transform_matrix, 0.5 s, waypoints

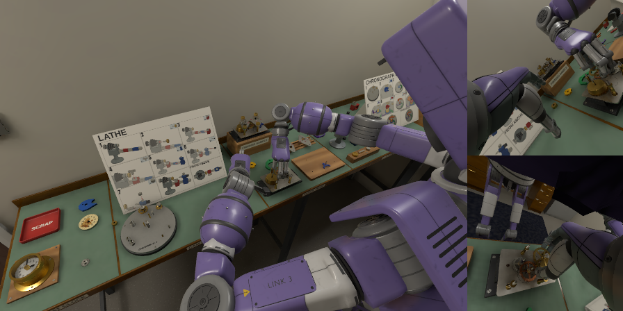R 496 50 79, -6 5 -100, -84 53 8, 45, tips 16 17 124, 24 77 125, 6 77 126, -10 41 62. L 527 204 117, 42 -19 -89, -75 48 -45, 96, tips 15 12 123, 24 -105 124, 6 -106 125, -10 -40 66. Base. Camera 31 498 713, 66 -34 -67, -46 -89 0
right matrix: -0.531 -0.845 -0.065 0.496 -0.847 0.529 0.053 0.050 -0.010 0.083 -0.997 0.079; gripper: 0.045; thumb: 0.016 0.017 0.124; index: 0.024 0.077 0.125; middle: 0.006 0.077 0.126; ring: -0.010 0.041 0.062
left matrix: -0.516 -0.749 0.416 0.527 -0.854 0.484 -0.189 0.204 -0.060 -0.453 -0.889 0.117; gripper: 0.096; thumb: 0.015 0.012 0.123; index: 0.024 -0.105 0.124; middle: 0.006 -0.106 0.125; ring: -0.010 -0.040 0.066
base: 0.000 0.000 0.000

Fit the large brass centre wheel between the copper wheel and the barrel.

right matrix: -0.534 -0.843 -0.061 0.496 -0.846 0.531 0.052 0.050 -0.011 0.080 -0.997 0.070; gripper: 0.041; thumb: 0.016 0.019 0.124; index: 0.024 0.076 0.125; middle: 0.006 0.076 0.125
left matrix: -0.516 -0.748 0.417 0.527 -0.854 0.485 -0.187 0.205 -0.063 -0.453 -0.889 0.117; index: 0.024 -0.106 0.124; middle: 0.005 -0.106 0.125
